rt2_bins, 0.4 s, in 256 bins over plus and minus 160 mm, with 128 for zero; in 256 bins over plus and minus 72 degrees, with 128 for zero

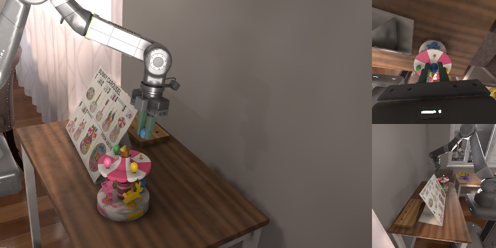R 490 -324 1040, -14 -3 -99, 26 -97 -1, 20. Base. Camera 10 -1172 1570, 53 72 -45, 83 -55 10

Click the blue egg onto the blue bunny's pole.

0 123 124 105 128 128 121 254 128 128 128
